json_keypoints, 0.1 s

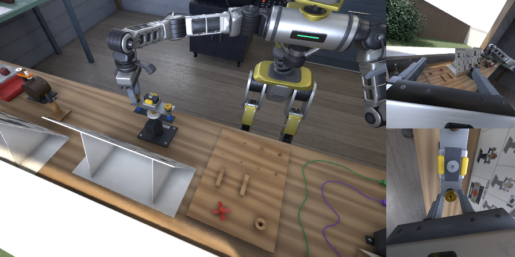R 452 -549 192, -1 0 -100, 98 20 -1, 36. L 404 177 364, 66 -75 -7, -74 -66 10, 110. Base. Camera 952 -175 716, -61 -19 -77, -30 95 0
{"right": {"points": [452.6, -549.3, 312.0, 424.3, -555.2, 192.2, 479.3, -543.7, 191.8]}, "left": {"points": [325.2, 267.3, 372.5, 355.8, 134.4, 370.4, 452.5, 220.3, 357.8]}, "base": [0.0, 0.0, 0.000]}

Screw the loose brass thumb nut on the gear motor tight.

{"right": {"points": [452.3, -548.9, 312.0, 428.8, -565.5, 192.2, 474.6, -533.1, 191.9]}, "left": {"points": [325.3, 267.4, 372.5, 355.9, 134.4, 370.3, 452.6, 220.3, 357.8]}}
